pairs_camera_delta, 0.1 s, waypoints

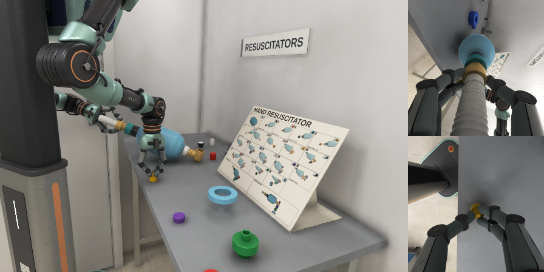R -183 129 903, -4 97 26, 84 -10 53, 3, tips 0 -10 145, 12 11 146, -12 9 146. L -374 -52 1094, 91 40 -9, 39 -92 -11, 32, tips 0 24 144, 12 -25 146, -12 -25 146. Base. Camera 396, 4 -97 -25

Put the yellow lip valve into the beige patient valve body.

R: position x=+21 y=-40 z=-7 rotation rx=-3.7 ry=-2.9 rz=-0.5 grip=-3 thumb thumb_x=+0 thumb_y=+1 thumb_z=+0 index index_x=+0 index_y=-2 index_z=+0 middle middle_x=+0 middle_y=+0 middle_z=+1 | L: position x=+0 y=+0 z=+0 rotation rx=+0.7 ry=+0.4 rz=-0.1 grip=-15 thumb thumb_x=+0 thumb_y=-38 thumb_z=-20 index index_x=+0 index_y=+34 index_z=-15 middle middle_x=+0 middle_y=+32 middle_z=-14 | base forward=+0 left=+0 turn_left=+0.0
